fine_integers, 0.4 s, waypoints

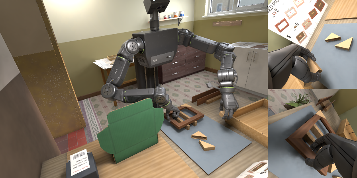R 373 -139 877, 16 -17 -97, 0 98 -17, 18, tips 13 24 104, 19 54 105, 5 55 105, -9 36 47, -18 35 43. L 562 43 947, -16 6 -98, -85 50 17, 31, tips 12 -15 104, 20 -59 105, 5 -58 105, -8 -35 51, -18 -34 46. Base. Camera 909 -593 1442, -83 36 -43, 46 88 -13
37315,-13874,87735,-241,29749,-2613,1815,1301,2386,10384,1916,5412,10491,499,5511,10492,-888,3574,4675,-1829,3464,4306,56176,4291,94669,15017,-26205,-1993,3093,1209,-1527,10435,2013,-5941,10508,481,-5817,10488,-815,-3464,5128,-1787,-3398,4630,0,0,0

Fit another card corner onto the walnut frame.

37323,-13862,87761,-233,29762,-2598,314,1620,4885,9385,1727,3915,9902,495,4201,9986,-907,3597,4636,-1766,3385,4369,54953,4750,96339,10169,-28381,-2275,1619,1258,-1966,10374,1946,-5661,10452,497,-5707,10483,-821,-3476,5107,-1758,-3397,4651,-1,-4,3
